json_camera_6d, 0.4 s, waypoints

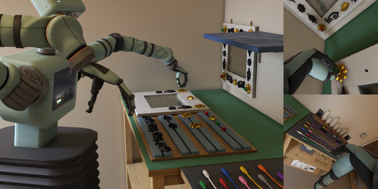R -72 34 821, 3 97 24, 98 2 -21, 81, tips 13 -10 103, 18 89 104, 3 90 105. L 216 -51 1945, 3 97 24, -85 15 -51, 9, tips 13 -28 104, 20 -50 106, 6 -50 105. Base. Camera 495, -3 -97 -24
{"right": {"position": [-0.072, 0.034, 0.821], "rotation": [0.207, -0.246, 0.947, 0.978, 0.021, -0.208], "gripper": 0.081, "thumb": [0.013, -0.010, 0.103], "index": [0.018, 0.089, 0.104], "middle": [0.003, 0.090, 0.105]}, "left": {"position": [0.216, -0.051, 1.945], "rotation": [0.531, 0.185, -0.827, -0.847, 0.153, -0.509], "gripper": 0.009, "thumb": [0.013, -0.028, 0.104], "index": [0.020, -0.050, 0.106], "middle": [0.006, -0.050, 0.105]}, "base": [0.000, 0.000, 0.000]}

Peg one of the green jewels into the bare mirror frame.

{"right": {"position": [-0.072, 0.034, 0.821], "rotation": [0.207, -0.246, 0.947, 0.978, 0.020, -0.209], "gripper": 0.081, "thumb": [0.013, -0.010, 0.103], "index": [0.018, 0.089, 0.104], "middle": [0.003, 0.090, 0.105]}, "left": {"position": [0.217, -0.046, 1.946], "rotation": [0.531, 0.187, -0.827, -0.847, 0.156, -0.508], "gripper": 0.000, "thumb": [0.014, -0.035, 0.102], "index": [0.019, -0.046, 0.104], "middle": [0.006, -0.047, 0.104]}, "base": [0.000, -0.001, -0.001]}
